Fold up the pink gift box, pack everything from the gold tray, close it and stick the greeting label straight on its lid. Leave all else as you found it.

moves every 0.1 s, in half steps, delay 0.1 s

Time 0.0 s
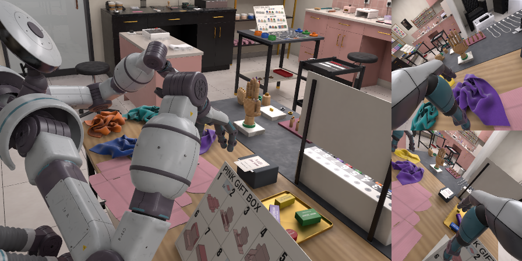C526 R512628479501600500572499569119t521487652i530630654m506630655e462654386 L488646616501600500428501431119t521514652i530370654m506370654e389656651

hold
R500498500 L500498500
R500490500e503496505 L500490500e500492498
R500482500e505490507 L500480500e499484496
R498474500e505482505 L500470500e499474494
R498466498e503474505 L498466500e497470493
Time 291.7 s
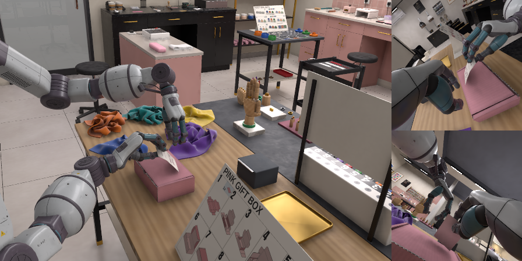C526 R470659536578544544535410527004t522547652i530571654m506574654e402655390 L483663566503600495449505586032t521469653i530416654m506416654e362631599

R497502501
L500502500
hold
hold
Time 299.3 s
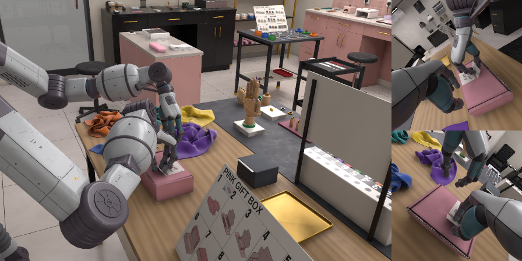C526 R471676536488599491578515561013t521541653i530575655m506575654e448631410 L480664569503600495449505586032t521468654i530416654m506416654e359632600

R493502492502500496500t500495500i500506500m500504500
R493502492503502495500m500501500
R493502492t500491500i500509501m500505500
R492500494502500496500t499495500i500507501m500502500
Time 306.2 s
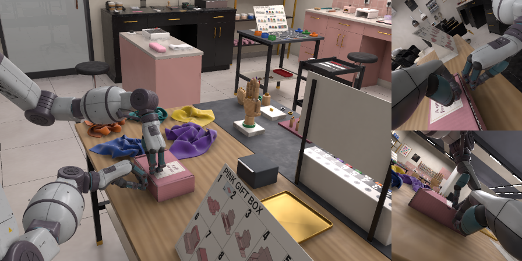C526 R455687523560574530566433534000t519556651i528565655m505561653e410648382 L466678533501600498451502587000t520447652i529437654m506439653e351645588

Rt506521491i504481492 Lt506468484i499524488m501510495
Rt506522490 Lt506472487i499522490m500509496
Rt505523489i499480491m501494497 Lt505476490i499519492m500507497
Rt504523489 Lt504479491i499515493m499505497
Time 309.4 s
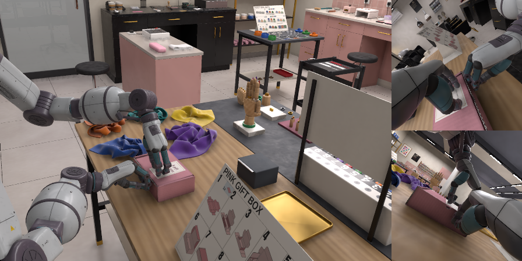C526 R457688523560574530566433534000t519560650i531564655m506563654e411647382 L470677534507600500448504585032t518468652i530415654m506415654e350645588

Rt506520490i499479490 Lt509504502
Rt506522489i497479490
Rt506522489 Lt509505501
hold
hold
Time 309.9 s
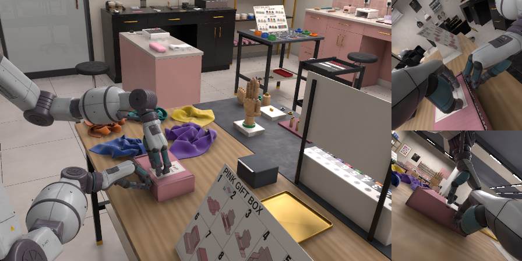C526 R457688523560574530566433534000t519560650i531564655m505563654e411647382 L470677534507600500448504585033t521468653i530415654m506415654e350645588

hold
hold
hold
Lt506505501
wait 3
R489496495 L500492500t505504501
R476490485500498500500 L501468503496498498500t504507501i500497500m500497500
R462468469497490505500 L491434513496488495500t498507500i500494500m500494500
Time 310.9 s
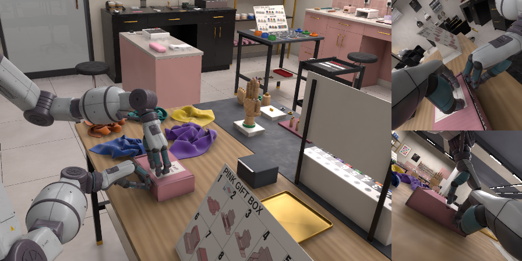C526 R456687522559574530566433534000t519560650i531564655m505563654e411647382 L469677534506600499448504585037t526472654i530415654m506415654e350645588

R454448449493484510500t506521490e520446430 L473418527496480498500t495507499i500491500m500491500
R465434437491482513500t504506497i499493496m500503499e537424415 L450430544496476500500t495507499i500490500m500489500
R485430434490480515500t502475504i500517501m500518501e545408413 L437450558494474499500t496508499i500489500m500489500
R499426432490480515500t503459504i501531501m500540503e549392413 L430464567494474499500t498508500i500491500m500491500
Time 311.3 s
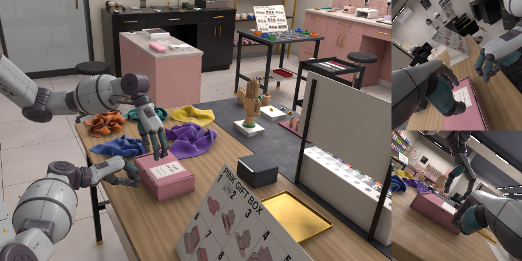C526 R448677513552579533566439543000t519560650i531565655m505563654e414637368 L464661539509600498438507578053t523480653i530406654m506406654e344644594

R503422432491480513500i501535501m499535502e548378415 L429470569496476500500e408496531
R506422431491480513500t501469501i499526500m501521500e544366419 L428474571496476500500e407492529
R506428436491480513500i498512499m501508498 L426476570496476500500e404486530
R502456461494488508500m501503499 L426474570496476500500e402480529
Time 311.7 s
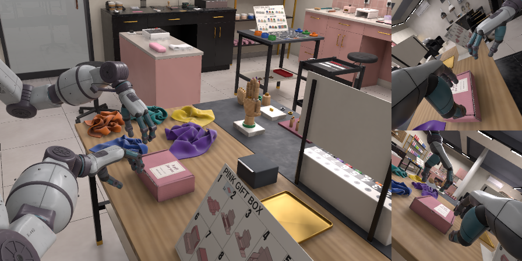C526 R447661498539586534564449557058t522521654i532599656m505600655e424612350 L449654554511599495424511564070t521487653i530397654m506397654e324643601

R500486487498496504500 L426474570496476500500e402476524
R500500500 L427476573495474502500
L432478566497476501500
L459488540499486502500
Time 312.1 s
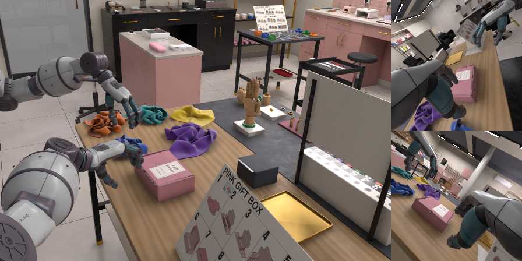C526 R447655493534588534562453562070t522513654i530603655m506603654e427600344 L433647570513599494413514548070t521488653i530397654m506397654e302638607

L487496512
hold
L503502499
L500502500500500500500
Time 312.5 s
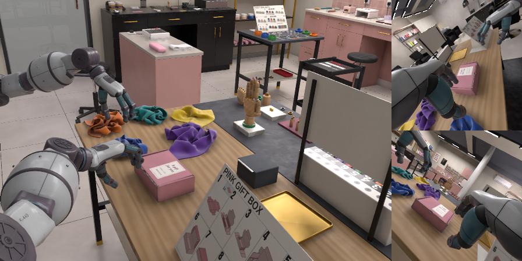C526 R447655493534588533563453562070t522512654i530603655m506603654e427600344 L428646575513599494411514543070t521488653i530397654m506397654e295635608

hold
hold
hold
R500502500
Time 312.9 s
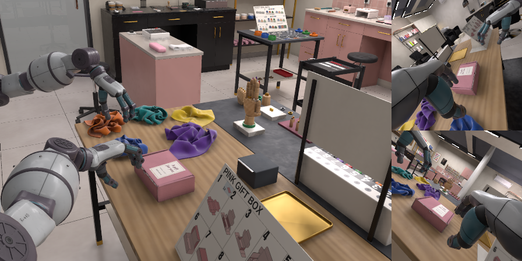C526 R447655493534588533562453562070t522512654i530603655m506603654e427600344 L428646575513599494411514542070t521488653i530397654m506397654e294635608

hold
hold
hold
hold
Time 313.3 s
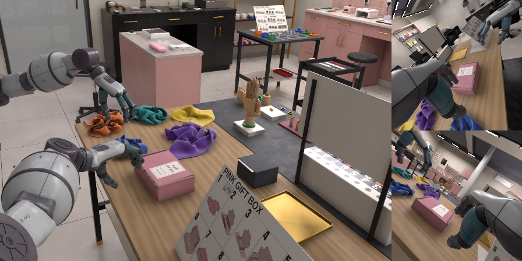C526 R447655493534588533563453562070t522512654i530603655m506603654e427601344 L428646575513599494411514543070t521488653i530397654m506397654e295635608

hold
hold
hold
hold
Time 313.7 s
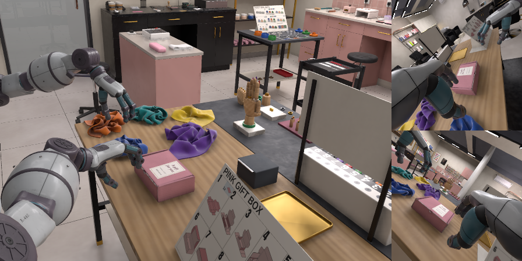C526 R447655493534588533563453562070t522512654i530603655m506603654e427601344 L428646575513599494411514543070t521488653i530397654m506397654e295635608

hold
hold
hold
hold
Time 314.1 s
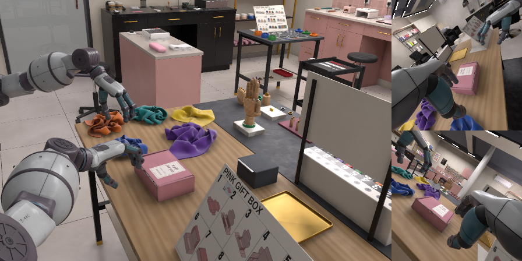C526 R447656493534588533563453562070t522512654i530603655m506603654e427601344 L428646575513599494411514543070t521488653i530397654m506397654e295635608

done
